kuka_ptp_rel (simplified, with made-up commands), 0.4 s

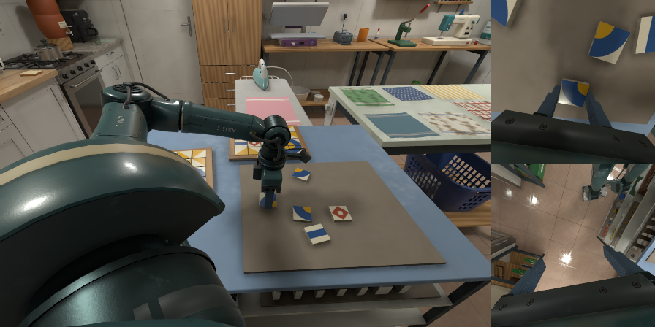R joints 13 115 13 116 -55 101 -150, 300 -375 1241, 0 0 -100, 0 100 0, 110. L joints 75 79 -90 110 -97 78 -7, 382 394 945, -2 0 -100, -62 -78 1, 48. Torso joints 467. Base. Head 55 38. Camera 79 71 1407, 45 65 -61, 82 -57 0

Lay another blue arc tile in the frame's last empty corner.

R: PTP_REL {A1 -0.19, A2 0.07, A3 0.06, A4 -0.09, A5 0.00, A6 -0.08, A7 -0.06}
L: PTP_REL {A1 0.36, A2 11.32, A3 2.34, A4 0.04, A5 3.30, A6 1.35, A7 -9.87}
L: GRIP(38.6)
